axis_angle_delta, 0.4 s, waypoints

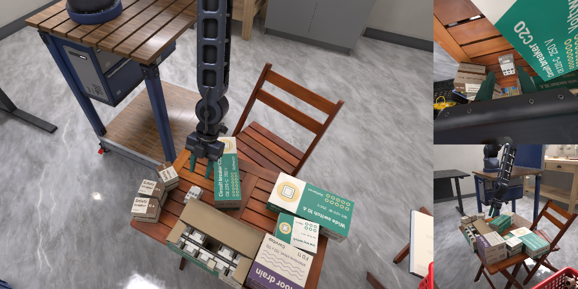R 474 548 606, 42 0 -91, 0 100 0, 45. Camera 850 795 1331, -55 -27 -79, -45 89 0

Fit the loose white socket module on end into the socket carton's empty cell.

position: 2.4 0.1 -5.7; rotation: 0.60 -0.03 -0.80 0.2
